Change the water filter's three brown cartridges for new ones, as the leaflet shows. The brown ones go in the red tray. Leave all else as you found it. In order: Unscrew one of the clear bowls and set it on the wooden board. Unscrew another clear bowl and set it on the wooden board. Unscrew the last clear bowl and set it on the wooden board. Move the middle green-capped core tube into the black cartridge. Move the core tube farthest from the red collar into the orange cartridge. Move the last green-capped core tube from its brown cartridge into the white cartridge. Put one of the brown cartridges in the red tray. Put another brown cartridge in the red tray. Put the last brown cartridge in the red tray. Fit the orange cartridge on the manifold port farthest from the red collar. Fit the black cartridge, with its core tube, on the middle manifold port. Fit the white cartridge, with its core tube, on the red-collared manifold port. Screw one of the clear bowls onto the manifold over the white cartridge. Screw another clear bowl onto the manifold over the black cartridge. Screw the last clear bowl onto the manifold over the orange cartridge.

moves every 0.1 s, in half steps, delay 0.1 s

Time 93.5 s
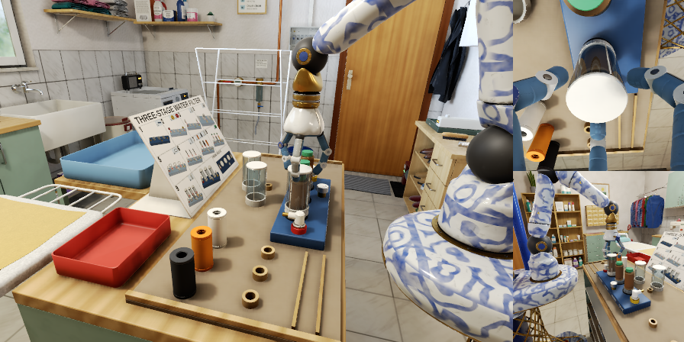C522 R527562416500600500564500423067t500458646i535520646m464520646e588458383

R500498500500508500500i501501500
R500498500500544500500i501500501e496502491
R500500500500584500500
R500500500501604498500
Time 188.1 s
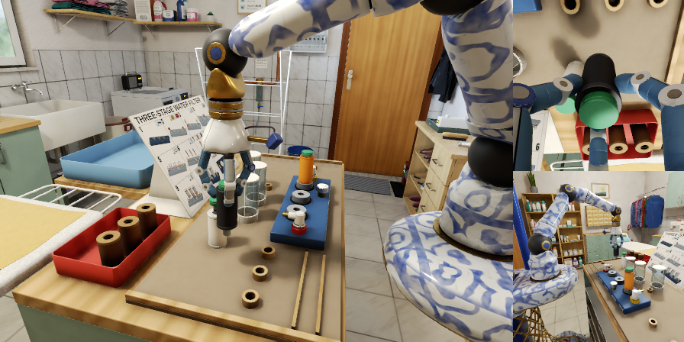C522 R490560385499600499423499436035t500475646i522513646m478512646e565470363

R571480586501512498500e540470527
R572484589501512498500
R572492589501512498500
R572498589501512498500
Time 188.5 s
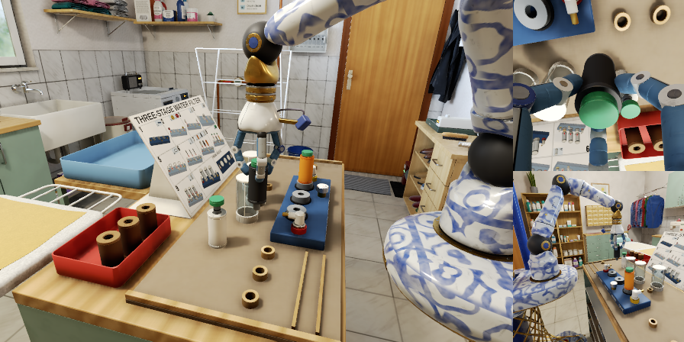C522 R505556404499600499418499443035t500475646i522513646m478512646e574464370

R570504588501514498500
R571510586501514498500
R571516586501512498500e507496525
R568516584501512498500e499500522
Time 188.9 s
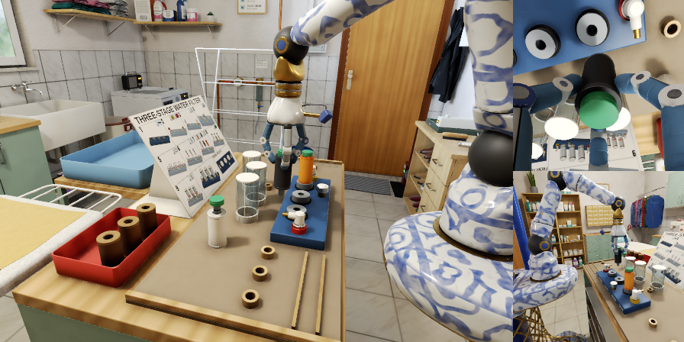C522 R521558423499600499412499452035t500475646i522513646m478512646e578462376

R557514571501512498500
R542512551503514499500
R526506531503510499500
hold
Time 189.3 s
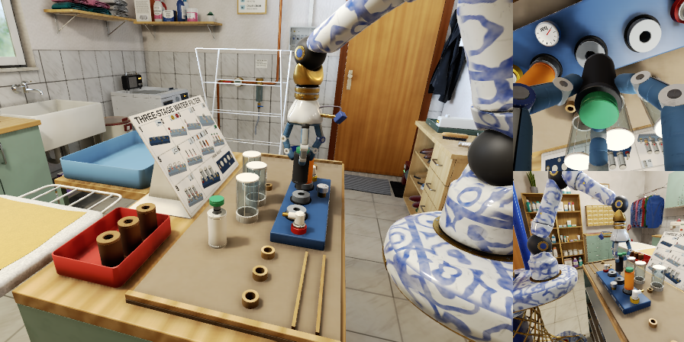C522 R532561437500600500408500460035t500475646i522513646m479512646e577462380

R501500503
R500500500500500500500m520489490
hold
hold
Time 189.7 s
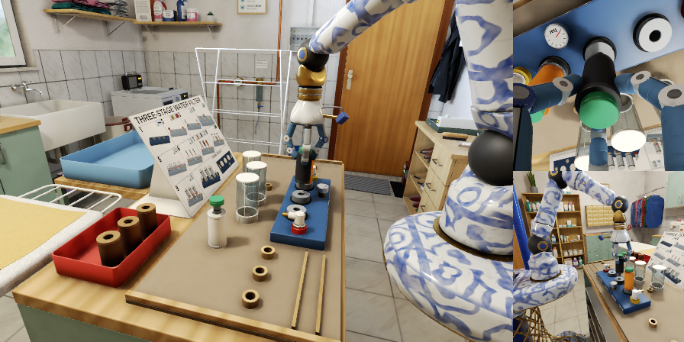C522 R532561438500600500408500461035t500475646i522513646m478512646e577462380

hold
R498510499
R498520499
R500522500
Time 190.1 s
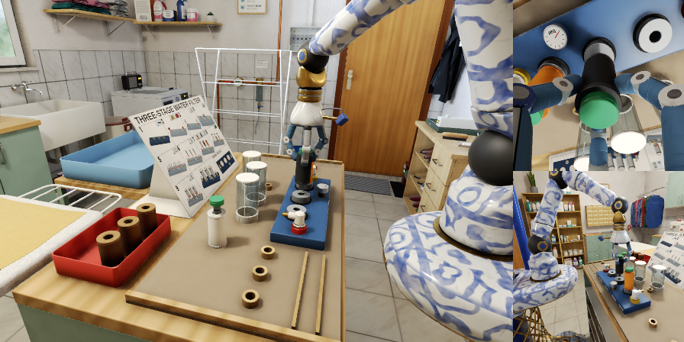C522 R532563437500600500408500461035t500475646i522513646m478512646e576462381

R500520500
R500520500
R500520500
R501522498
